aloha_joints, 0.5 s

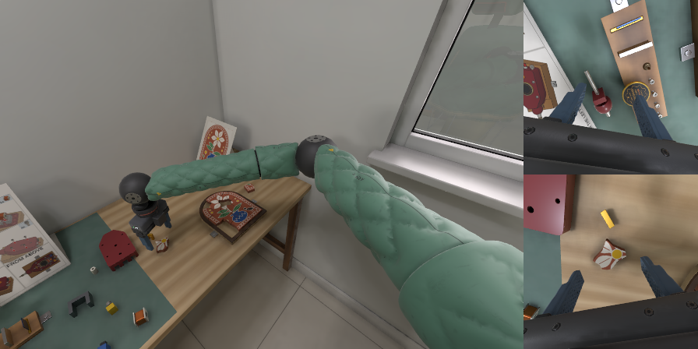R joints 80 4 -98 93 -100 82 27, 649 252 823, 0 -1 -100, 89 -46 0, 83. L joints 100 105 -117 124 -103 76 -62, 441 642 832, 0 0 -100, -99 -12 0, 69. Torso joints 657. Base. Camera 146 -5 1429, 78 -14 -61, -17 -99 1
[1.739, 1.828, -2.047, 2.156, -1.792, 1.331, -1.086, 0.63, 1.402, 0.076, -1.702, 1.619, -1.751, 1.437, 0.469, 0.75, 0.657, 0.000, 0.000, 0.000]

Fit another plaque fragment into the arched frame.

[1.736, 2.040, -1.984, 2.030, -1.762, 1.361, -1.418, 0.63, 1.398, 0.076, -1.706, 1.614, -1.759, 1.430, 0.467, 0.75, 0.656, 0.000, 0.000, 0.000]
